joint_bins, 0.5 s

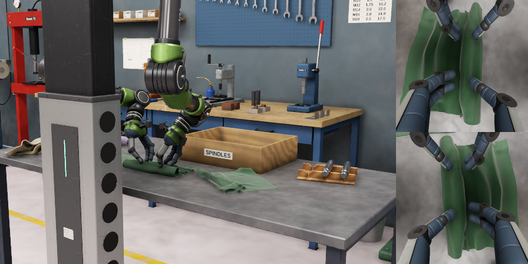R joints -19 -20 95 33 -108 11, 221 -51 38, -2 42 -91, 100 0 -2, 24, tips 0 -20 146, 12 20 146, -12 20 146. L joints -20 -20 95 33 -108 11, 222 50 39, -1 -42 -91, -100 0 1, 23, tips 0 21 145, 12 -20 146, -12 -20 146. Torso joints 839. Base. Camera -1112 -1195 458, 79 59 -17, 60 -80 0

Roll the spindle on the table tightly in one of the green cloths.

131 132 127 120 136 120 50 128 128 128 128 128 128 128 128 128 130 131 128 121 136 122 49 128 129 128 128 128 128 128 128 128 128 128 128 128
